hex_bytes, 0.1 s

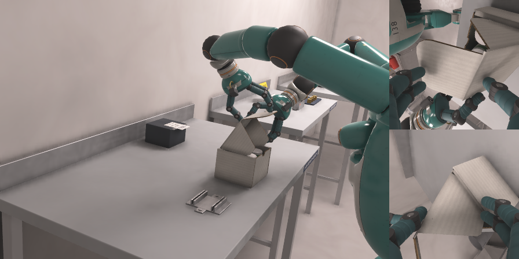R 236 349 1281, -67 61 -42, 65 76 7, 77, tips 0 -48 146, 12 46 147, -12 46 146. L 210 277 1209, 61 78 14, -77 54 33, 82, tips 0 50 145, 12 -49 146, -12 -49 147. Base. Camera 1355, 3 28 96, 100 -9 0

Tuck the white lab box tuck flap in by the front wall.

80080080080080080065880080080080080080080080080082682F8707197ED88458E800800800800800800800800800800800800
